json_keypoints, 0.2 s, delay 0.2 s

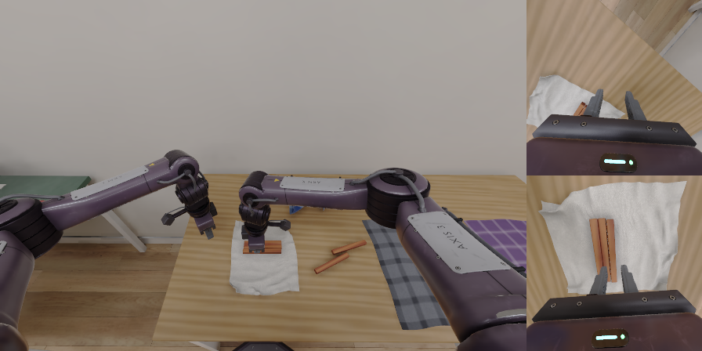R 445 22 882, 1 0 -100, -100 -3 -1, 24. L 481 191 923, 0 0 -100, 86 50 0, 40. Base. Head 0 45. Camera 138 3 1533, 70 0 -71, 0 -100 0
{"right": {"points": [443.8, 22.3, 1002.0, 466.7, 23.2, 882.1, 422.4, 21.7, 881.8]}, "left": {"points": [481.7, 191.8, 1042.8, 507.4, 206.6, 922.7, 455.6, 176.4, 922.9]}, "base": [0.0, 0.0, 0.000], "head": [-0.002, 0.786]}

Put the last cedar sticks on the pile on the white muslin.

{"right": {"points": [432.6, -65.0, 1007.0, 454.6, -61.1, 887.0, 410.9, -68.8, 887.0]}, "left": {"points": [481.6, 190.5, 1043.0, 507.4, 205.7, 923.0, 455.6, 175.3, 923.1]}, "base": [0.0, -0.1, 0.000], "head": [-0.001, 0.786]}
